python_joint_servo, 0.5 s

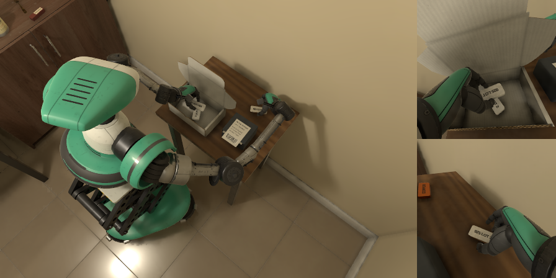R joints 60 41 -24 64 81 -78 -24, 632 -307 816, -17 31 -93, 87 50 0, 36, tips 15 12 125, 15 82 126, 7 44 74, -10 40 66, -21 39 59. L joints 72 17 -74 123 25 -104 108, 433 -84 862, 9 -34 -94, -96 -28 1, 16, tips 16 -25 125, 15 -69 125, 6 -45 63, -10 -43 56, -22 -42 51. Torso joints 169. Base. Camera -41 -565 1998, 30 26 -92, 64 -76 0
right.servo_j([1.040, 0.724, -0.419, 1.118, 1.418, -1.358, -0.413])
right.gripper.move(0.036)
right.move_thumb(0.015, 0.012, 0.125)
right.move_index(0.015, 0.082, 0.126)
right.move_middle(0.007, 0.044, 0.074)
right.move_ring(-0.010, 0.040, 0.066)
right.move_little(-0.021, 0.039, 0.059)
left.servo_j([1.260, 0.299, -1.296, 2.143, 0.430, -1.811, 1.878])
left.gripper.move(0.016)
left.move_thumb(0.016, -0.025, 0.125)
left.move_index(0.015, -0.069, 0.125)
left.move_middle(0.006, -0.045, 0.063)
left.move_ring(-0.010, -0.043, 0.056)
left.move_little(-0.022, -0.042, 0.051)
torso.move(0.169)
base.move(0.000, 0.000, 0.000)

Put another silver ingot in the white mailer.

right.servo_j([1.040, 0.725, -0.418, 1.120, 1.418, -1.358, -0.412])
right.move_ring(-0.010, 0.041, 0.066)
left.servo_j([1.196, 0.335, -1.390, 2.111, 0.333, -1.709, 1.916])
left.gripper.move(0.003)
left.move_thumb(0.016, -0.027, 0.124)
left.move_index(0.015, -0.067, 0.125)
left.move_middle(0.006, -0.044, 0.064)
left.move_little(-0.021, -0.041, 0.051)
